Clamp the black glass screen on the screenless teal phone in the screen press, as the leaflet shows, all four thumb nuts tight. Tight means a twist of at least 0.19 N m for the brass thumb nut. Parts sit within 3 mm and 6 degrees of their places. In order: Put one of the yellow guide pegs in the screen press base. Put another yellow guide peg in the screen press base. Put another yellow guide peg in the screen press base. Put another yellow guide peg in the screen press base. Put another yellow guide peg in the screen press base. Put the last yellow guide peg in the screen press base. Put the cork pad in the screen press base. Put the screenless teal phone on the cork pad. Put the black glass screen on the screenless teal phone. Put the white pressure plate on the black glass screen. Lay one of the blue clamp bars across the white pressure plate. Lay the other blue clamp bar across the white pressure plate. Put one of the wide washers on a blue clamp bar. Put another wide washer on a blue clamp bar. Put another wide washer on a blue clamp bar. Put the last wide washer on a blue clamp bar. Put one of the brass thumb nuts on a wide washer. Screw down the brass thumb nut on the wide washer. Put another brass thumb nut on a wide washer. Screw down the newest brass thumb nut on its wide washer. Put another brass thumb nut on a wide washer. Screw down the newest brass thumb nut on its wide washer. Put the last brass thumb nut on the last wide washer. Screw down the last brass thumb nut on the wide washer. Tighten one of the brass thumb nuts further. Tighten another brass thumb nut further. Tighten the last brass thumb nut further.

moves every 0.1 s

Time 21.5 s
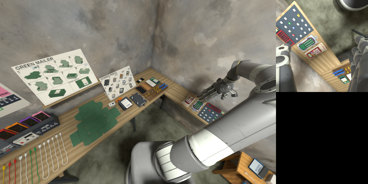C548 R648643366500600500400500494152t500408676i530590678m500590678r470590678e596545287

hold
B503500496
B511500487
B523500475
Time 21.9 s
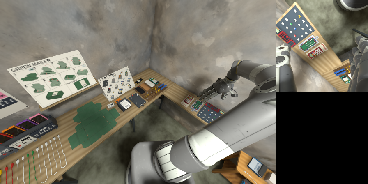C548 R648642366500600500400500494152t500408676i530590678m500590678r470590678e596545287

R501501502 B534499462
R501501502 B543498450
B550497442
R501500499 B556497437
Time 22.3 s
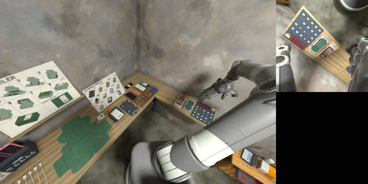C548 R649642366500600500400500494152t500408676i530590678m500590678r470590678e596545285

B561496432
B564496428
B564496429
B562496430
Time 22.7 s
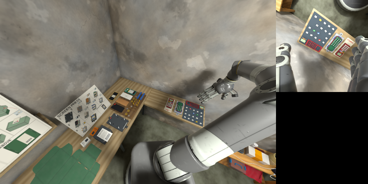C548 R649643365500600500400500494152t500408676i530590678m500590678r470590678e596545284

B559496433
B553497441
B546497450
B537498459
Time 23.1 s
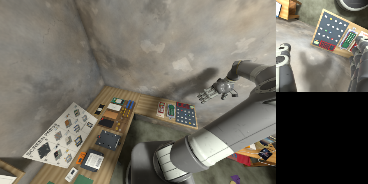C548 R649643365500600500400500494152t500408676i530590678m500590678r470590678e596545285

B527499471
R499499500 B515499483
R498499500
hold
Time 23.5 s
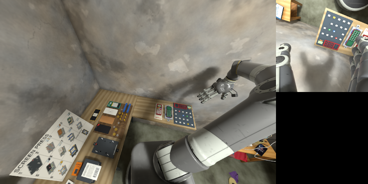C548 R648643366500600500400500494152t500408676i530590678m500590678r470590678e596545287

hold
hold
hold
hold
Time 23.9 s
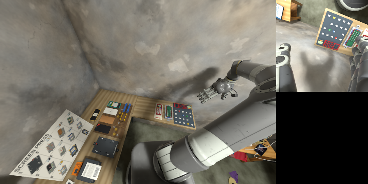C548 R648643366500600500400500494152t500408676i530590678m500590678r470590678e596545287

B500500500
Ri500504499r500504499
Ri500514494r500514494
Ri500522488r500522488
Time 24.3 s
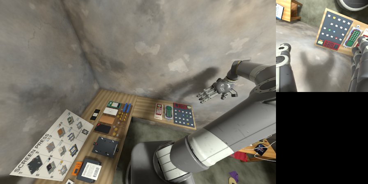C548 R648643366500600500400500494152t500408676i530599675m500590678r470599675e596545287

Ri500522487r500522487
Ri500516489r500516489
Ri500513490r500513490
Ri500506495r500506495
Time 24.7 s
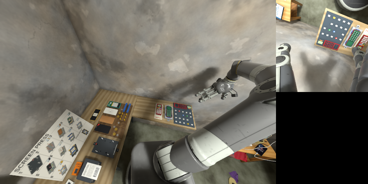C548 R648643366500600500400500494152t500407676i530618663m500590678r470618663e596545287

Ri500505496r500505496
Ri500505496r500505496
R500500501 B499500500
R500500504 B497500500
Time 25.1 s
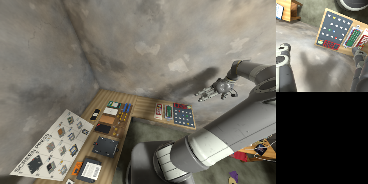C548 R648643366500600500400500494152t500407676i530622659m500590678r470622659e596545287

R499500506i500503497r500503497 B494500500
R499500508 B491500500
R499500510 B489500499
R500500512 B487500499
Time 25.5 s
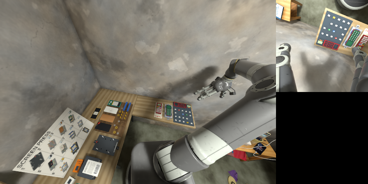C548 R648643370500600500400500494152t500407676i530622659m500590678r470622659e597546289

R500500513 B486500499
R500499513 B486500499
R499500513 B486500499
R499500514 B487500499
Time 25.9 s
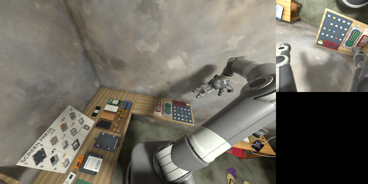C548 R648643376500600500400500494152t500407676i530622659m500590678r470622659e598549294

R499500512 B488500499
R499500510 B490500500
R499500508 B492500500
R499500505 B495500501
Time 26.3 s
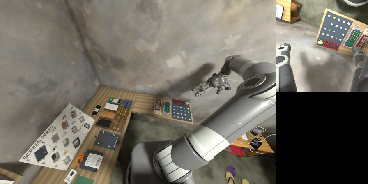C548 R647642380500600500400500494152t500407676i530622659m500590678r470622659e599551298

R499500502
R499500501
hold
hold
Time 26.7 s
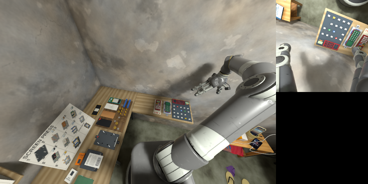C548 R647643381500600500400500494152t500407676i530622659m500590678r470622659e599551297

hold
hold
hold
R500499500e499503500
Re498507500
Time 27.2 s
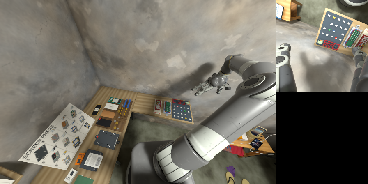C548 R647641381500600500400500494152t500407676i530622659m500590678r470622659e598551297

Re497510499
Re497511499
Re496513500
R500499499e496515500
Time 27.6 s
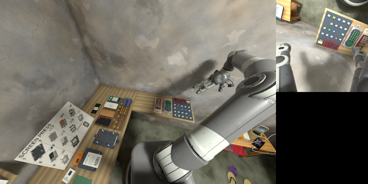C548 R647634381500600500400500494152t500407676i530622659m500590678r470622659e597549297

Re496516500
Re496517501
R500500500e496517501
Re497517502
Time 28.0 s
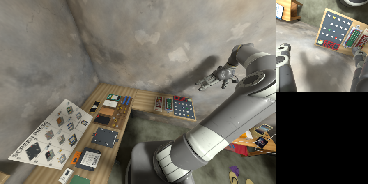C548 R647625380500600500400500494152t500407676i530622659m500590678r470622659e595547297

Re497516502
R500501500e497515502
Re498513502
Re499510501
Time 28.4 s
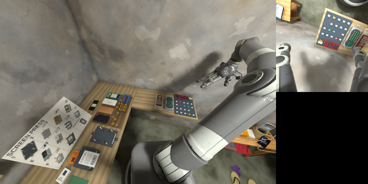C548 R647619380500600500400500494152t500407676i530622659m500590678r470622659e594547297

hold
hold
hold
hold
hold
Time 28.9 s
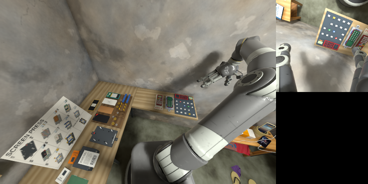C548 R647618381500600500400500494152t500407676i530622659m500590678r470622659e594547297

R499501500t500501500i500503497m500499500r500503498
R493504500t500509500m500491500
R487507499t500512500m500488500
R482507499500499500500t500511499i500503497m500489499
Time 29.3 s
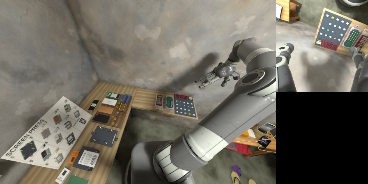C548 R644620380500600500400500494143t500415677i530622660m500582679r470624657e592546296

R479507498t500509499m500490499
R471508498500498501500t500507500m500489500
R462509498t500507500m500488500
R451510498500498501500t500507500m500488500
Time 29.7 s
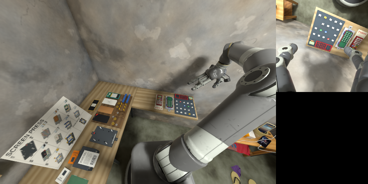C548 R629624379499600500400499492117t500426676i530621660m500566678r470624657e587540293

R444511497500497501500t500507500m500488500
R442511497500496501500t500507500m500488500
R442510497500497502500t500508499m500488500e478489491
R441510497500497502500t500509499m500488500e479491492
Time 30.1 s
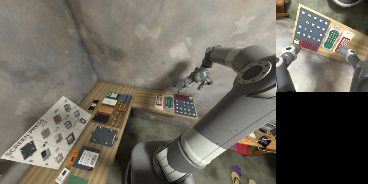C548 R603629378498600500401498487095t500434676i530621660m500552678r470625657e576533288

R441510497499497502500t500509500m500488500e479491494
R441510497499497501500t500509500m500488500e480491496
R442511497500497501500t500510500m500488500
R442511497500497502500t500510500m500488500
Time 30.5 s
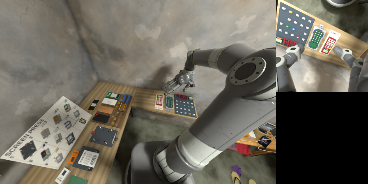C548 R576634376497600499402497482071t500444676i530621660m500538678r470625657e566529286

R442510497500497502500t500510500m500488500
R442510497500497502500t500512500m500488500
R442511497500497502500t500512500m500488500
R442511497500497501500t500512500m500490500
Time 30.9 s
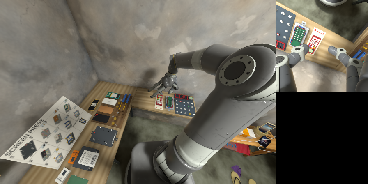C548 R550638375496600499403495478044t500456676i530621660m500524678r470625657e559527286

R441511497500497501500t500512500m500495500
R442512497500497502500t500512500m500496500
R443512497500497502500t500512500
R442512498500496502500t500512500
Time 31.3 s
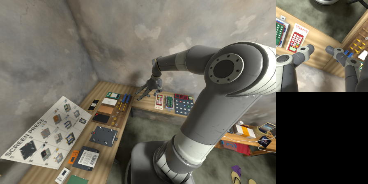C548 R527643373495600498404494474028t500468676i530621660m500519678r470625657e555527290

R442513497t500502500m500498500e498507521
R442514497500497502500t500505498i500502498m500490496r500497503
R443514497500496502500t500504500i500504496m500501500r500501500
R443514498500497501500i500504496m500502500
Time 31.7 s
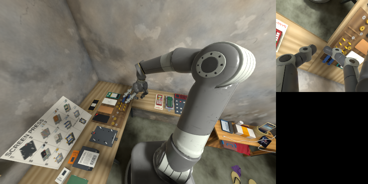C548 R498650371493600497405493469016t500475675i530620661m500515677r470625657e552531301

R443515498500497501500t500503501m500505502r500501499
R444518497500497502500t500502499i500504496m500497499
R446520497500497502500t500509497i500501499m500486495r500497502
R452521498t500502500i500503497m500501500r500502498
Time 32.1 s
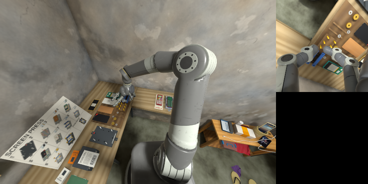C548 R473659369492600496407491465006t500481674i530619662m500510675r470620661e544538315

R462521499501498501500i500503497m500505502r500504496
R476519499i500503497r500503497
R489515500i500506494r500505496
R497508501r500503497
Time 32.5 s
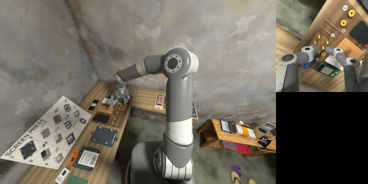C548 R464666369492600496407491464015t500480676i530618663m500518678r470621661e537543323

Rr500503497
Rr500505496
R501499500500500501500r500503497
hold
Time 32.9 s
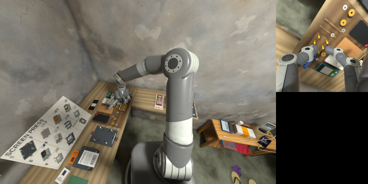C548 R464666369491600496407490464015t500479676i530619662m500518678r470621660e537543323

Rr500504496
R500502500
R500510501r500505496
R500520502r500505496
